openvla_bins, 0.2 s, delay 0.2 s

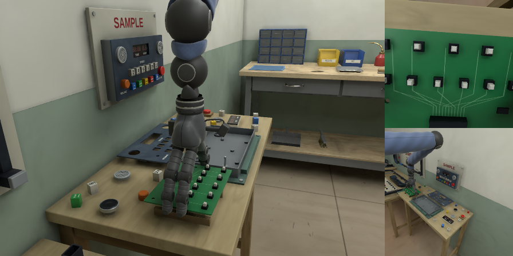R -1 133 675, 2 95 31, -33 30 -90, 152, tips 0 -104 168, 15 106 167, -15 106 167. Base. Camera 404, -2 -94 -34

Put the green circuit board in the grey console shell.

132 118 132 128 128 128 255 128 128 128 128 128 128 128 128 128 128 128 128
